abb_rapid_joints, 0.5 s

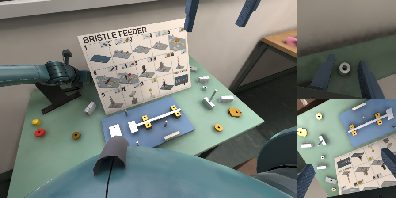R joints 150 46 -117 105 -47 99 -127, 358 -212 1157, 0 0 -100, 0 100 0, 110. L joints 96 35 -123 86 -129 29 66, 646 169 837, 67 -21 -71, -29 -96 0, 38. Torso joints 333. Base. Head -12 50. Camera 105 -16 1257, 63 -13 -77, -21 -98 0
T_ROB_R: MoveAbsJ [150.4,45.8,-116.6,105.3,-47.0,99.4,-126.7], vmax, fine, tool0;
T_ROB_R: g_MoveTo 110.0;
T_ROB_L: MoveAbsJ [96.0,35.3,-122.5,86.3,-129.4,29.2,65.8], vmax, fine, tool0;
T_ROB_L: g_MoveTo 38.4;
Set_torso [333.4];
Set_base [0.0,0.0,0.0];
Set_head [-12.1,49.9];

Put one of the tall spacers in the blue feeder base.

T_ROB_L: MoveAbsJ [93.2,35.0,-121.6,85.0,-132.2,28.8,67.1], vmax, fine, tool0;
Set_base [-0.1,0.0,0.0];
